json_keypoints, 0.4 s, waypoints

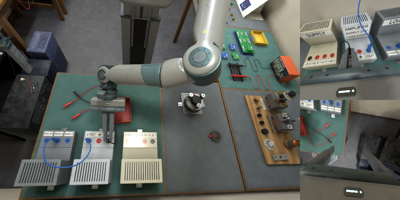R 422 -473 233, 0 0 -100, 0 -100 0, 128. L 623 -124 69, 80 1 -61, 0 -100 0, 10. Base. Camera 757 -42 722, -43 13 -89, 1 99 14
{"right": {"points": [422.2, -473.3, 353.0, 421.9, -399.1, 233.1, 422.0, -547.1, 232.9]}, "left": {"points": [528.0, -125.1, 141.3, 623.5, -139.5, 68.5, 623.4, -109.2, 68.7]}, "base": [0.0, 0.0, 0.000]}

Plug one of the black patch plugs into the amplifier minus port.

{"right": {"points": [422.2, -473.3, 352.8, 421.8, -399.0, 233.0, 421.9, -547.0, 232.7]}, "left": {"points": [527.2, -125.1, 142.1, 622.8, -146.6, 69.3, 622.5, -101.3, 69.6]}, "base": [0.0, -0.2, 0.000]}
